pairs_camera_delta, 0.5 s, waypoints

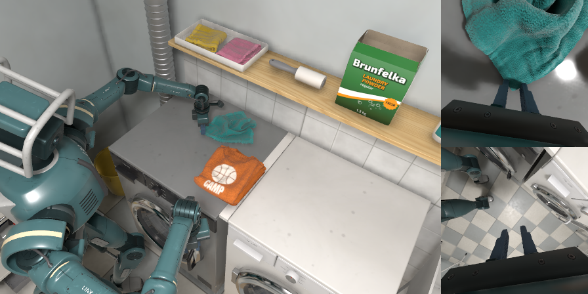R -90 309 1059, -1 67 74, 97 -18 17, 26. L -81 -80 1584, -1 67 74, 10 74 -67, 24. Base. Camera 1998, 1 -66 -75

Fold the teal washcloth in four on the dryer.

R: position x=+0 y=+0 z=+0 | L: position x=+0 y=+3 z=+3 rotation rx=+0.1 ry=+0.0 rz=-0.1 grip=-3
